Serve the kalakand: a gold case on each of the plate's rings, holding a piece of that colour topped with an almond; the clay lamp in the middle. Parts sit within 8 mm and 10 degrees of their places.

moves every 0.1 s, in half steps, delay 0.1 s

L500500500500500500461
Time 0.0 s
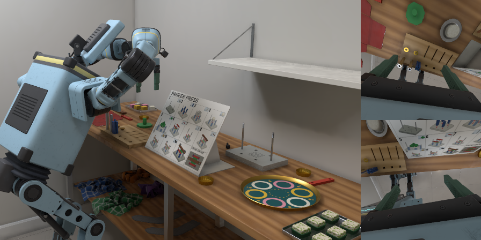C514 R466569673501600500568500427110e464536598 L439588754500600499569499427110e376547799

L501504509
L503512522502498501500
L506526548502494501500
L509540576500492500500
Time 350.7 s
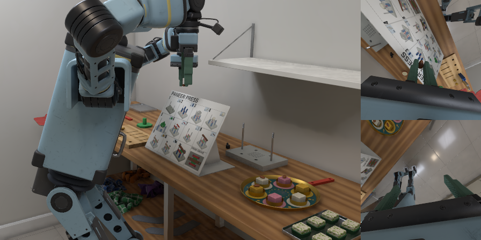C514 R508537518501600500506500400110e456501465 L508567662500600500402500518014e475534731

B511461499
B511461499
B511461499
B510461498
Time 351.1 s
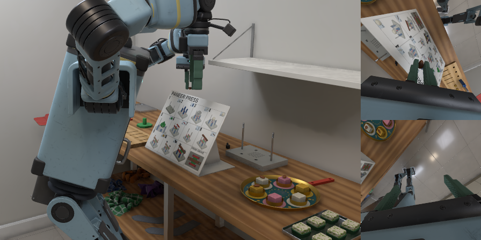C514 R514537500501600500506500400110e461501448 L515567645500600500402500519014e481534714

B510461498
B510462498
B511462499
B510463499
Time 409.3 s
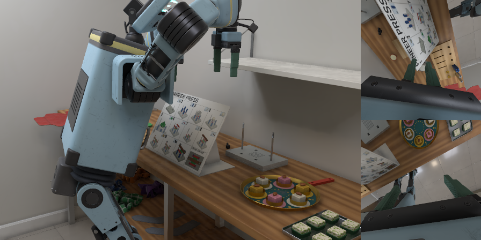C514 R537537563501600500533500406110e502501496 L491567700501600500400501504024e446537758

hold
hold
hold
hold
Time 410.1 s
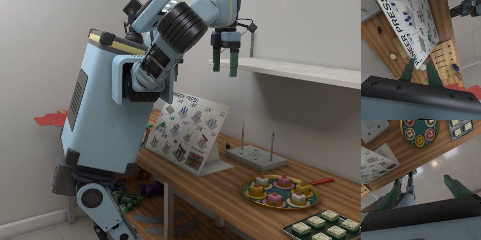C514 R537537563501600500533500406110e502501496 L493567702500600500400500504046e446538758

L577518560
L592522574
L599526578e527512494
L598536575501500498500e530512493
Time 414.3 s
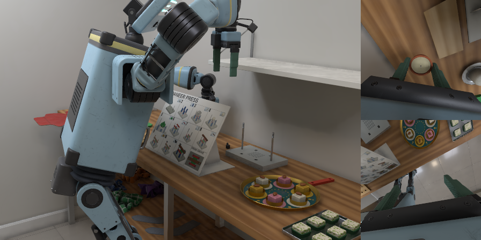C514 R537537563501600500533500406110e502501496 L536620738501600500400501503053e460559754

L481378486e491450508
L473382479502500501500e489450507
L465388472502500501500e486456506
L453396464e481462507
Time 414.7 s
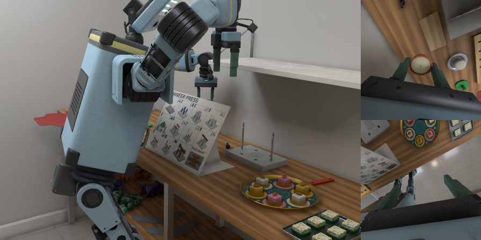C514 R537537563501600500533500406110e502501496 L531594734501600500400501503053e457549755

L443404455e477462507
L428428443e472474508
L416442433
L410460427499502502500
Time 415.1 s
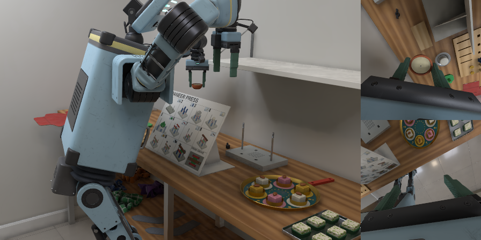C514 R537537563501600500533500406110e502501496 L518574723501600500400501503053e451542757

L406474426
L409480429
L420482435e482480503
L441488449
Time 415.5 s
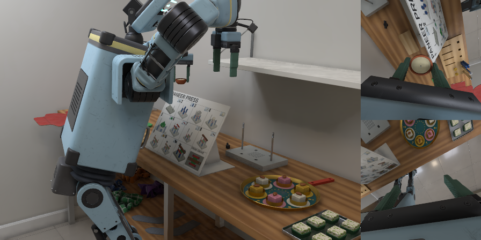C514 R537537563501600500533500406110e502501496 L496567705501600500400500504053e446539758

L464494469499502502500
L484496484
hold
hold
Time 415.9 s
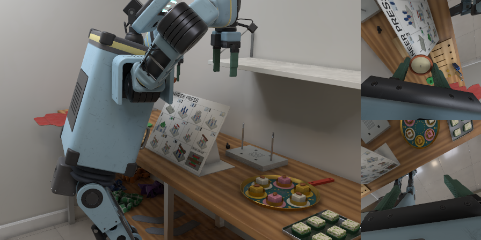C514 R537537563501600500533500406110e502501496 L491566701500600500400500505053e446537758

hold
hold
B500498499
B499495499
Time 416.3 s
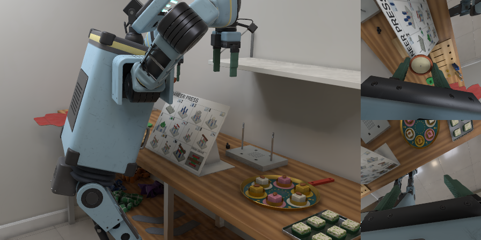C514 R537537563501600500533500406110e502501496 L491566701500600500400500505053e446537758

B499492498
B498489496
B498486495
B498483495
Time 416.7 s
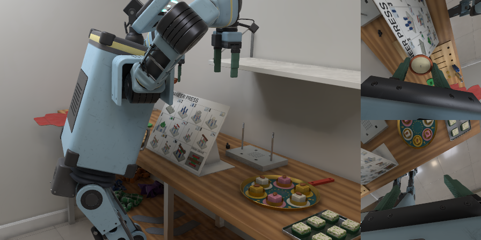C514 R537537556501600500532500405110e502501491 L493566695500600500400500506053e448537753

B497480494
B496477493
B496474492
B496472491
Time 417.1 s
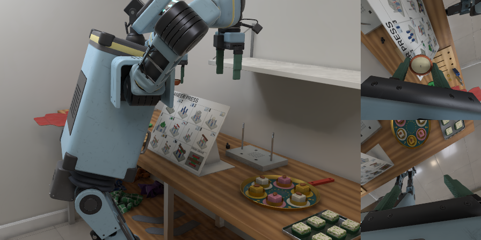C514 R538537545501600500530500405110e501501479 L497566685500600500400500508053e453537743

B496471491
B495469490
B495467489
B495465489
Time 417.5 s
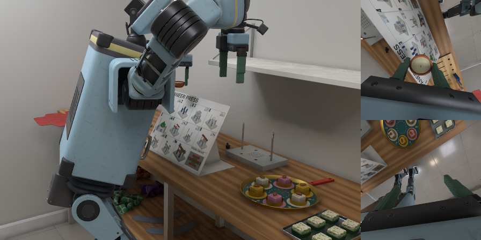C514 R539537527501600500527500404110e500501464 L502566667500600500401500512053e460537729

B494463489
B494463489
B494462488
B494462488
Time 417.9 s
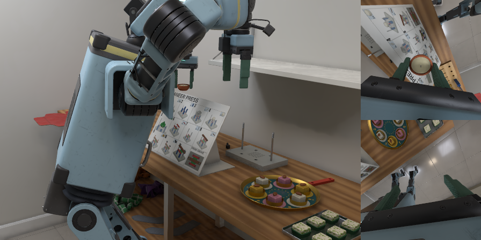C514 R539537509501600500524500403110e497501446 L507566651500600500401500515053e467537712

B494462488
B494461488
B494461488
B494463488
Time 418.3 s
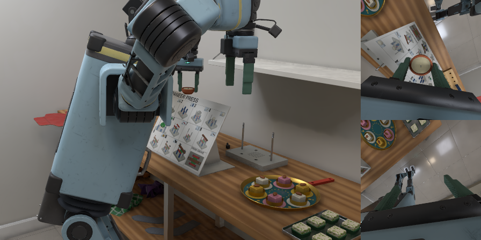C514 R538537488501600500520500402110e494501427 L511566631500600500402500519053e474537693

B495464488
B495464489
B495466489
B495468490
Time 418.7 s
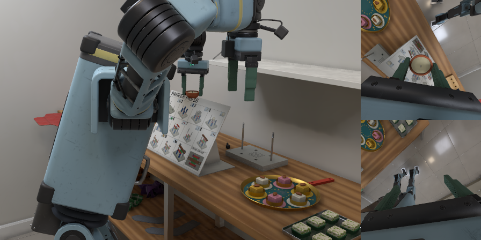C514 R536538469501600500517500401110e491501409 L515566613500600500402500522053e479537677

B495470490
B495472491
B496474492
B497476493
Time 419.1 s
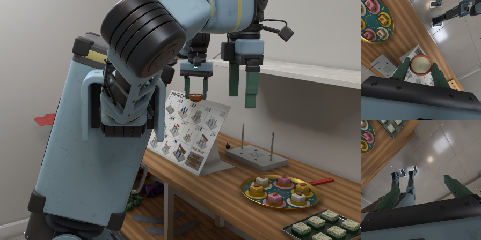C514 R534537454501600500514500401110e487501395 L517566598500600500403500525053e483537663

B497479493
B497482494
B498485495
B498488497
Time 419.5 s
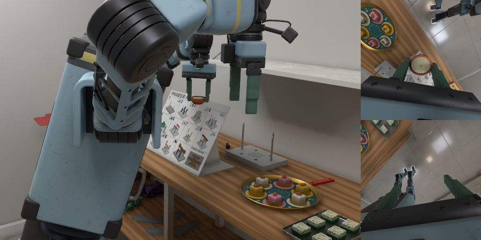C514 R533537444501600500512500401110e485501386 L518566589500600500404500527053e486537654

B499491498
B499494498
hold
hold
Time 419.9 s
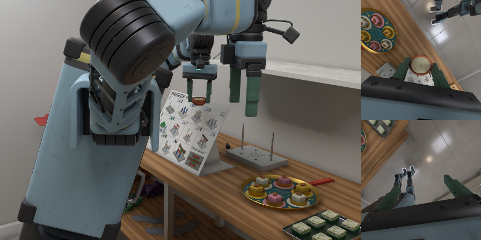C514 R533538441501600500512500401110e484501383 L519566585500600500404500527053e487537651

hold
hold
hold
hold
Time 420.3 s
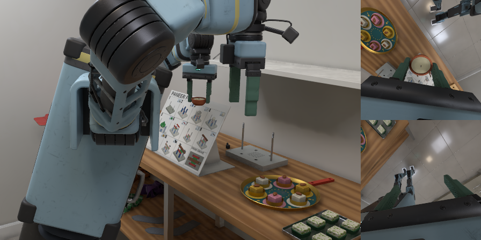C514 R533537441501600500512500401110e484501383 L519566586500600500404500527053e487537651

hold
hold
L511510497
L527522494
L549540491
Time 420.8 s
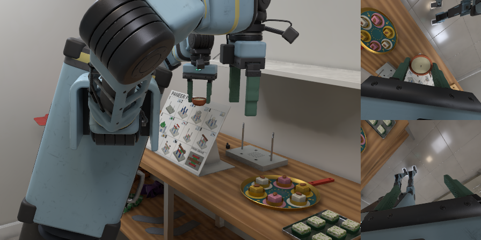C514 R533537441501600500512500401110e484501383 L520568585500600500404500527053e489538650

L569558487
L585570483
L592576483498502499500
L592578481e548530469
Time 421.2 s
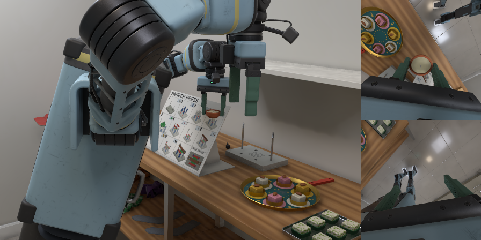C514 R533537441501600500512500401110e484501383 L539584582499600500404499528053e498546646

L594578482
L594578482
L595580480
L595578480
